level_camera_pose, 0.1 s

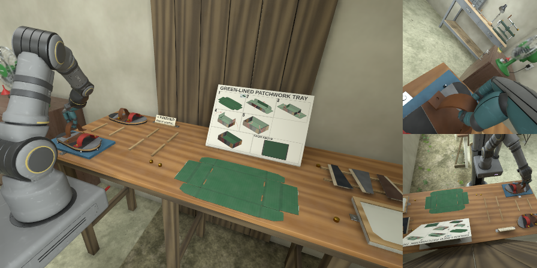R -566 393 825, 0 100 0, -92 0 40, 0, tips 14 31 103, 14 48 104, 6 38 52. Base. Camera 486, 1 45 89, 100 -3 0
R358598456500600500408500540000t500500500i500500500m500500500 B500500500

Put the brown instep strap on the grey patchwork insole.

R358600457500600500408500540000t501506498i501494498
